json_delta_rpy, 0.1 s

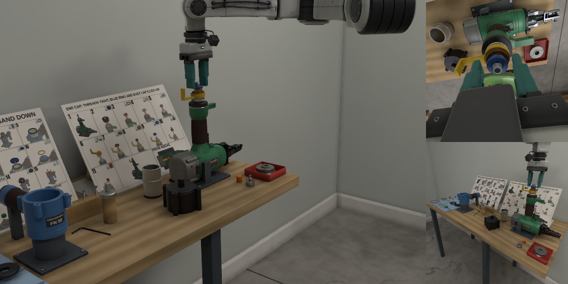R 907 91 308, 0 0 -100, 23 -97 0, 46. Camera -342 912 555, 79 -55 -28, -58 -81 -3

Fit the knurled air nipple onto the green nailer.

{"arm": {"position": {"x": -1.1, "y": -0.8, "z": 8.9}}}
